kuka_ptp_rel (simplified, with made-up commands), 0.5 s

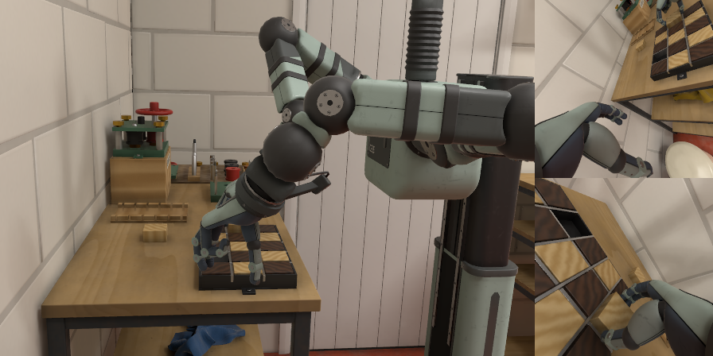R joints 126 2 51 132 64 23 31, 412 -79 50, 1 -11 -99, 100 0 1, 47, tips 12 9 105, 20 69 105, 5 69 105, -9 36 47. L joints 154 80 30 105 54 -19 -100, 454 377 123, 1 0 -100, -77 64 -1, 70, tips 12 2 104, 20 -81 106, 6 -81 106, -9 -33 55. Torso joints 717. Base. Camera 489 1058 404, -12 -97 -22, -99 11 3

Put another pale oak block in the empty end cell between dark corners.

R: PTP_REL {A1 -1.46, A2 3.90, A3 -1.67, A4 1.48, A5 -3.25, A6 5.00, A7 -1.44}
R: GRIP(32.2)
L: PTP_REL {A1 -0.05, A2 -0.04, A3 -0.03, A4 -0.19, A5 -0.06, A6 -0.14, A7 -0.10}
